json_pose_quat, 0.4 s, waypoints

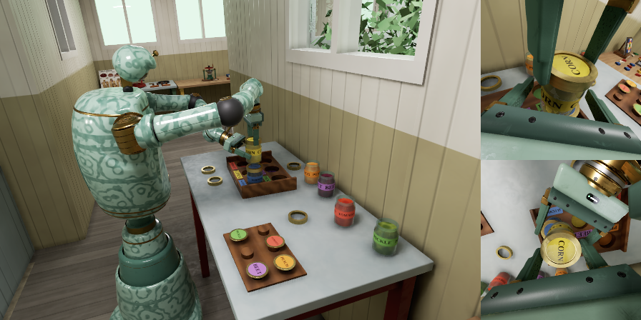R 520 -60 227, -1 1 -100, 4 100 1, 70. L 519 -60 171, 69 -64 -34, -68 -73 0, 100. Base. Camera 130 -1220 662, 25 88 -40, 95 -30 -6
{"right": {"position": [0.520, -0.060, 0.227], "rotation": [0.003, -0.022, -1.000, -0.007], "gripper": 0.070}, "left": {"position": [0.519, -0.060, 0.171], "rotation": [0.210, 0.761, -0.300, 0.535], "gripper": 0.100}, "base": [0.000, 0.000, 0.000]}

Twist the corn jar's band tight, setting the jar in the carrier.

{"right": {"position": [0.529, -0.070, 0.231], "rotation": [0.002, -0.018, -1.000, -0.008], "gripper": 0.060}, "left": {"position": [0.508, -0.046, 0.171], "rotation": [0.206, 0.763, -0.297, 0.536]}}
